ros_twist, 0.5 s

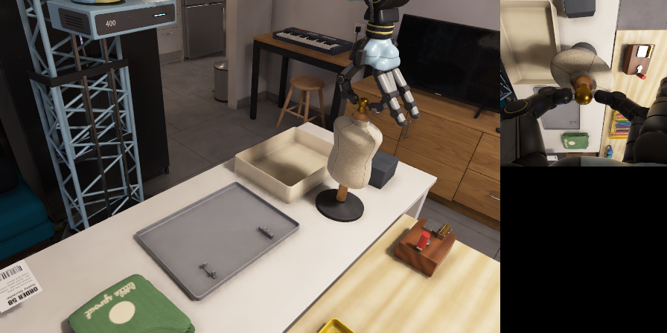R 936 138 342, 1 0 -100, 96 -27 1, 34, tips 0 -30 157, 30 124 157, 0 27 160, -30 123 158. Camera 1141 -762 717, -43 71 -55, 84 54 4

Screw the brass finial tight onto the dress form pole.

twist: {linear: {x: 0.001, y: 0.001, z: 0.001}, angular: {x: -0.02, y: -0.01, z: 1.50}}
gripper: {position: 0.034}
thumb: {thumb_x: 0.000, thumb_y: 0.000, thumb_z: 0.000}
index: {index_x: 0.000, index_y: 0.000, index_z: 0.000}
middle: {middle_x: 0.000, middle_y: 0.000, middle_z: 0.000}
ring: {ring_x: 0.000, ring_y: 0.000, ring_z: 0.000}
